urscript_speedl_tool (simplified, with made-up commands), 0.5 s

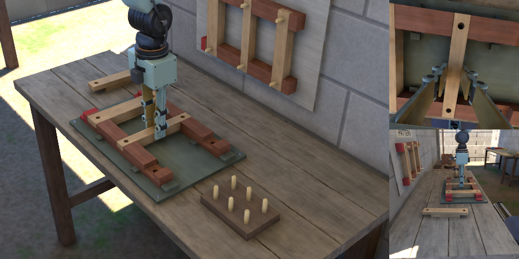R -112 842 1230, 0 100 -1, 63 0 -78, 31. Camera 1693, 0 57 82, 100 0 0

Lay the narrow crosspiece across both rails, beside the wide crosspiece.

speedl(in_tool([0.000, 0.000, 0.002, 0.00, 0.00, -0.02]), a=5)
rq_move(164)
